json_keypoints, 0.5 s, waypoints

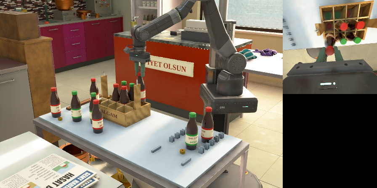R 106 -515 258, 0 0 -100, -70 -72 0, 27. Base. Camera 1703 -574 724, -94 4 -34, 5 100 -2
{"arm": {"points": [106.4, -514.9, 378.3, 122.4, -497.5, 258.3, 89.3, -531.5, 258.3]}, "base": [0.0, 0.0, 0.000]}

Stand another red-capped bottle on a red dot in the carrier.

{"arm": {"points": [106.7, -514.6, 322.6, 119.3, -500.7, 202.6, 93.0, -527.8, 202.6]}, "base": [-0.1, 0.0, 0.000]}
